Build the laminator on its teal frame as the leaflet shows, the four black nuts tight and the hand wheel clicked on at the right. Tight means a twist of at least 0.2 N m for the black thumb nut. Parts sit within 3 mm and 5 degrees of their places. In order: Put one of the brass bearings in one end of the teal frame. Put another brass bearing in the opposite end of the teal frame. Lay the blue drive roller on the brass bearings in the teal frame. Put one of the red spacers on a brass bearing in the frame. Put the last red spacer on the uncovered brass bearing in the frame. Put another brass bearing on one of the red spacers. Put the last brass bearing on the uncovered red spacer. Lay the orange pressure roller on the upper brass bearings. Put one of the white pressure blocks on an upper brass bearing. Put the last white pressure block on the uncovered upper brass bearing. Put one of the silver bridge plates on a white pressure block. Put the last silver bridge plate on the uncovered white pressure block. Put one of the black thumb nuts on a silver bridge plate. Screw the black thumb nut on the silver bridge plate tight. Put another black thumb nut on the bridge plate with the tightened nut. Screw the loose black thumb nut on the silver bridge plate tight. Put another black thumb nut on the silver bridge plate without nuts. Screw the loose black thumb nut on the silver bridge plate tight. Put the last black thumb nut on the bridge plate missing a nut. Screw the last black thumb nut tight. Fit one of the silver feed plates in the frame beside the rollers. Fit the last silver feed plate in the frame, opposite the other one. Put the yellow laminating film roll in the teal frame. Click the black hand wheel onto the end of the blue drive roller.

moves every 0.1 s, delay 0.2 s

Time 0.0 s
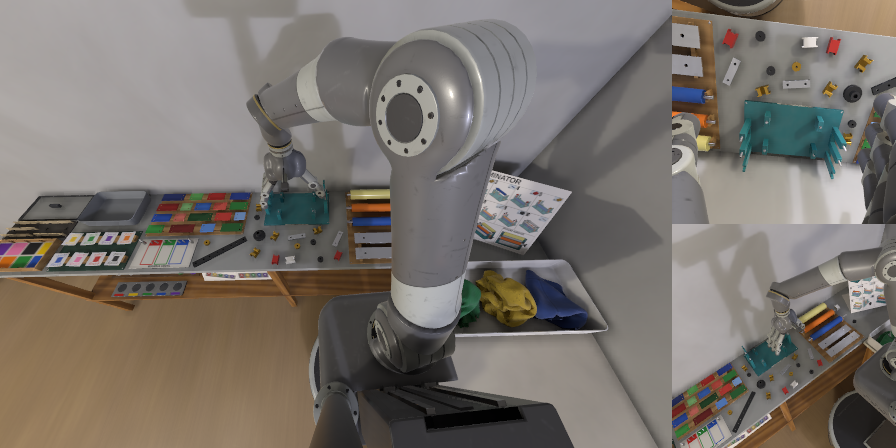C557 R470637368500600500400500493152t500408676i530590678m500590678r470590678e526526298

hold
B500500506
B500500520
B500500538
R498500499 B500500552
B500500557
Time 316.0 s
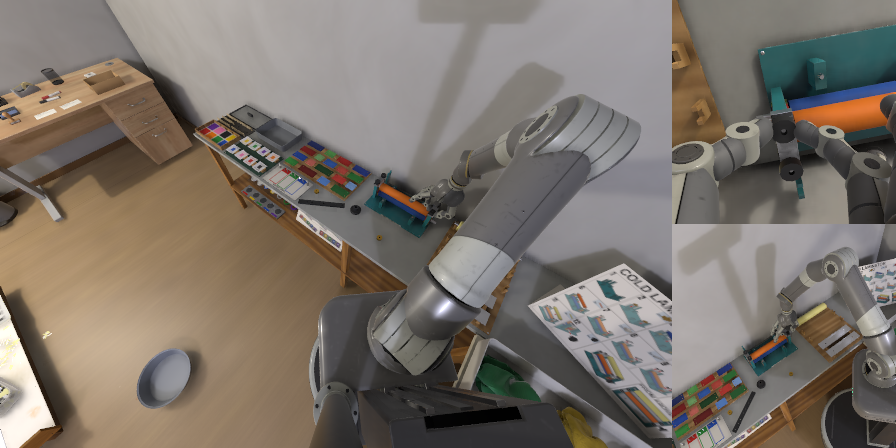C557 R608692390494600508440490580017t500478675i530595676m500519677r470595676e589552320

R500499500500507500500
R500499500500507500500
R500499499500507500500
R500499499500507500500
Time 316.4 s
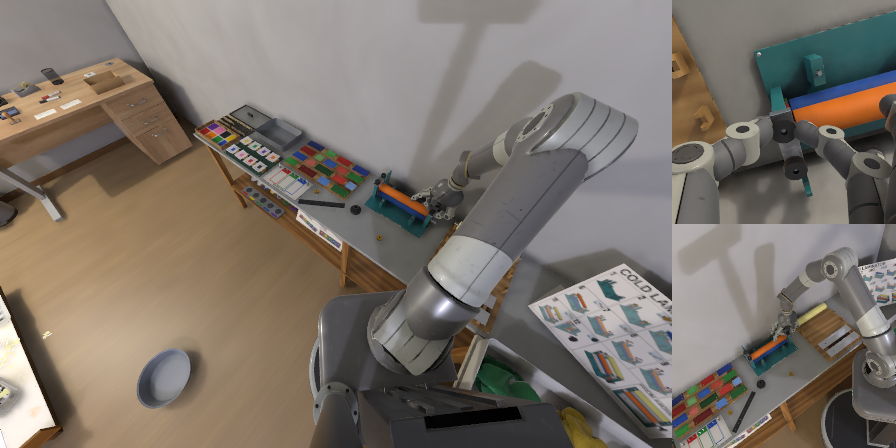C557 R608692390495600508447490585018t500478675i530594676m500519677r470595676e587552320

R500499500500507500500
R500499500500507500500
R500499499500507500500
R500499499500507500500
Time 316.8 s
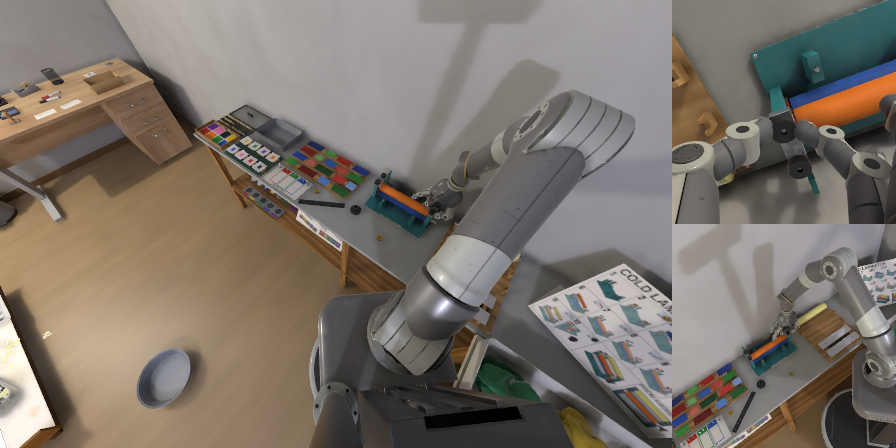C557 R608692390495600509455490589018t500478675i530594676m500519677r470595676e586551320

R500499500500507500500
R500499500500508500500
R500500500500500500500
hold
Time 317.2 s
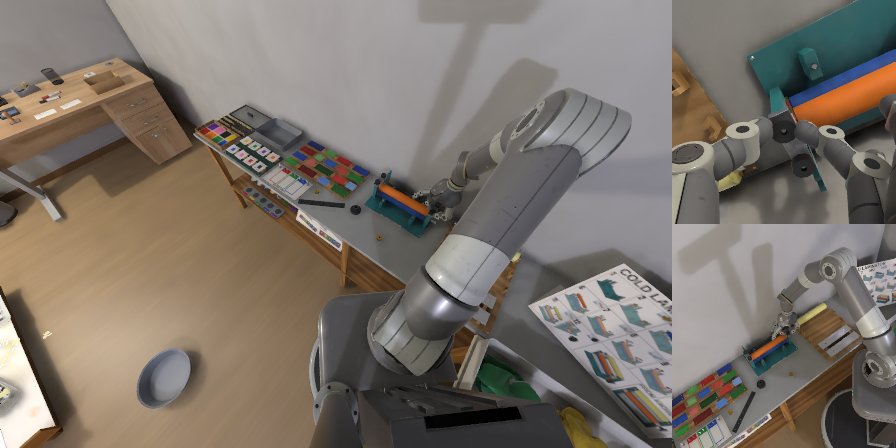C557 R608692390496600509463490592018t500478675i530594676m500519677r470595676e585551321

hold
hold
hold
Rt500522490m500464482
Rt500510497m500483494
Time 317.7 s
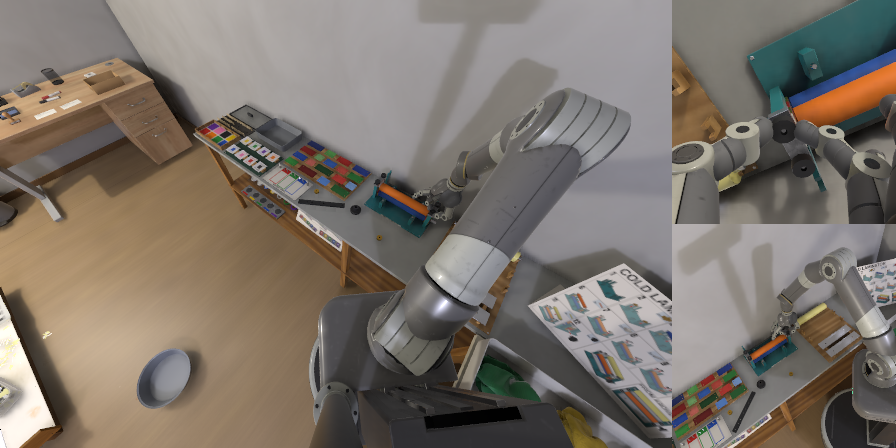C557 R608692390496600509461490591018t500478675i530594676m500519677r470595676e585551321

Rt500499500m500500501
Rt500498500m500501500
Rt500497500m500502500
Rm500502499
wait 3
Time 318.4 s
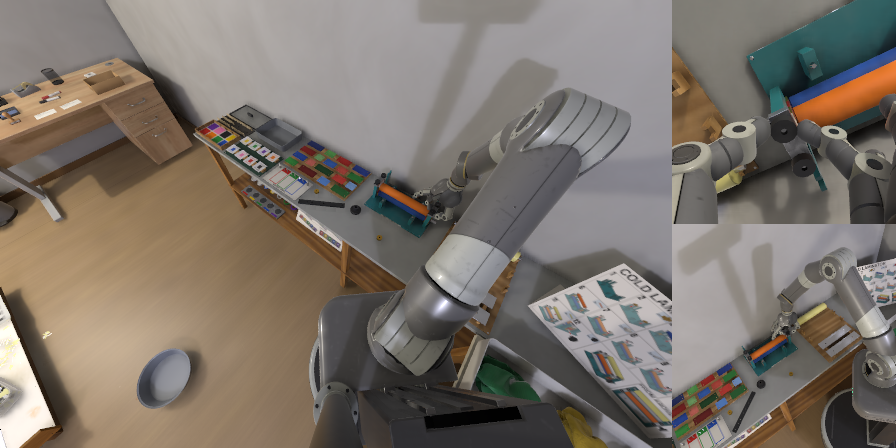C557 R608692390496600509462490592025t500474675i530594676m500523677r470595676e585551321

Rt500499500i500513494m500502500r500512494
Rt500498500i500517491r500517491
Ri500520487m500502501r500520487
Ri500517488r500515489
Ri500513490r500513490
R500496500
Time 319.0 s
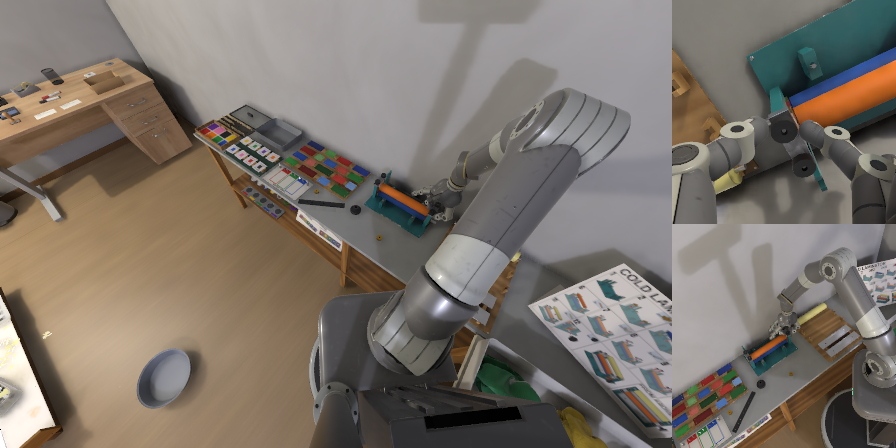C557 R608692390496600509462490592029t500473675i530613666m500525678r470613666e585551321

R500491500i500503498r500505496
R500486499t500499501i500504496
R500482500i500503497
R500487500r500501499
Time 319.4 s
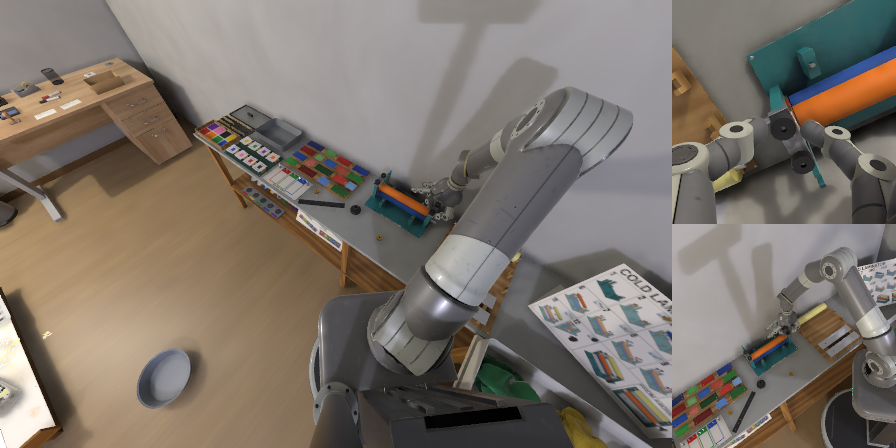C557 R608689390496600509462490592030t500473675i530622659m500526678r470624658e584549319

R500495500
hold
R500500500
hold
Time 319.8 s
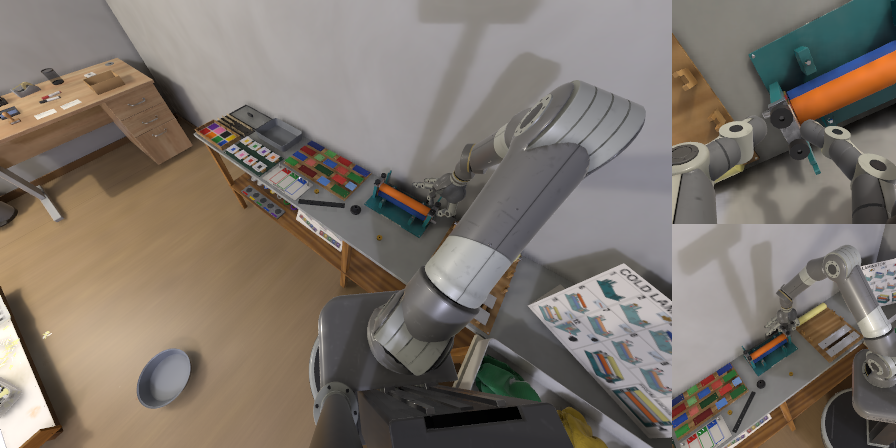C557 R608685390496600509462490592031t500471676i530625657m500526678r470624657e583547318

hold
Rt500499500m500502500
Rt500488504i500494505m500513503r500494505
Rt500465506i500482513m500529504r500482513
Rt500450503i500472518m500550502r500472518
Rt500450496i500473515m500549497r500473515
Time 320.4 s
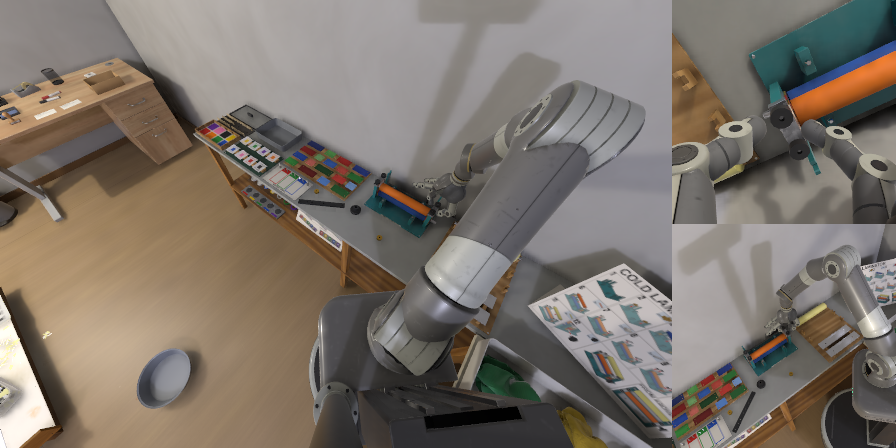C557 R608685390496600509462490592045t500465679i530621660m500534680r470621660e583547318

Rm500531496
Rt500482495i500492504m500516496r500492504
Rt500490497m500507498
Rt500494498
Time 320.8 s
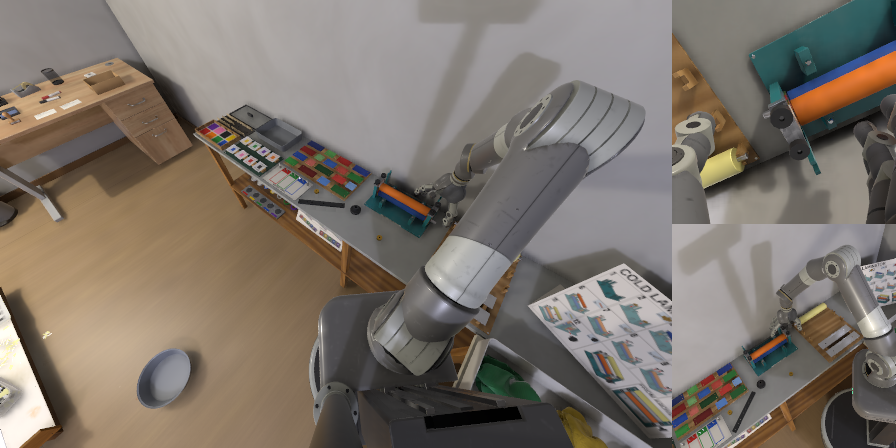C557 R608685390496600509462490592148t500414678i530592677m500585680r470592677e583547318

R500498499t500504499i500493500m500495499r500493500
R501491496500502500500t500512499i500487500m500489499r500488500
R502487489499506500500i500488500m500489500r500489500
R505493475499513501500t500509499i500489500m500489500r500489500
